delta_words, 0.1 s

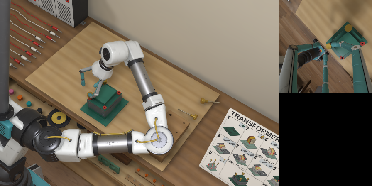R -123 1374 1033, -35 93 13, 86 37 -35, 44, tips 0 -28 200, 25 14 199, -24 14 199. Base. Camera 2343, 5 80 59, 100 -6 0

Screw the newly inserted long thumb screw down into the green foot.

R left 1 away 1 tipnear 6 tipright 16 open 1i500500500m499500500 B500500500
